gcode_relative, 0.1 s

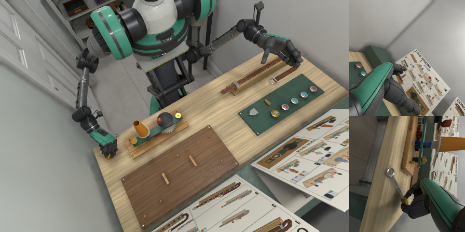R 356 -490 14, 58 -48 -66, 64 77 0, 3, tips 15 34 124, 16 61 125, 7 45 63, -11 43 56, -22 42 51. L 488 261 272, 80 -60 -5, -60 -80 -2, 96, tips 15 12 123, 21 -106 124, 4 -106 125, -13 -107 122, -28 -104 102. Base. Camera 684 -247 770, -40 14 -91, 51 86 -9

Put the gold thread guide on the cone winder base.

T1 G91 G1 X-0.1 Y-0.2 Z3.7 A0.0 B0.0 C0.0 S0.0
T1 M100 (index) 0.4 -1.1 -0.5
